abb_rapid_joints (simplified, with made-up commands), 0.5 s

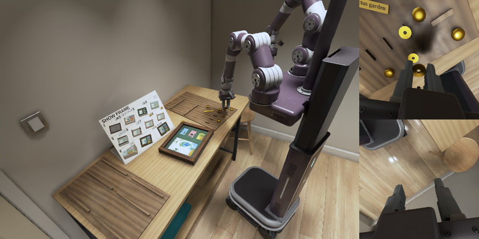R joints 18 -4 30 122 1 32 -98, 314 -270 317, 1 1 -100, 98 -18 1, 50. L joints -24 42 43 82 0 12 -11, 395 39 86, 1 -1 -100, -57 -82 0, 22. Torso joints 843. Base. Camera -336 969 870, 65 -46 -60, -63 -77 -9
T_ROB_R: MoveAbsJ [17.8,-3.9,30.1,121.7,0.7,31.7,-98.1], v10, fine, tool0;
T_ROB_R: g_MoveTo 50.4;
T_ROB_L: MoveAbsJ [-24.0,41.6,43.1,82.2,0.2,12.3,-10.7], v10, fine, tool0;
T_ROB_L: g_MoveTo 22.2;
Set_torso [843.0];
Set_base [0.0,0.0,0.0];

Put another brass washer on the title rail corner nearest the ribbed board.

T_ROB_R: MoveAbsJ [17.7,-3.9,30.1,121.8,0.6,31.6,-97.9], v10, fine, tool0;
T_ROB_L: MoveAbsJ [-7.1,34.2,48.5,94.6,-1.2,2.5,-16.7], v300, fine, tool0;
T_ROB_L: g_MoveTo 16.2;
Set_base [0.0,0.1,0.0];
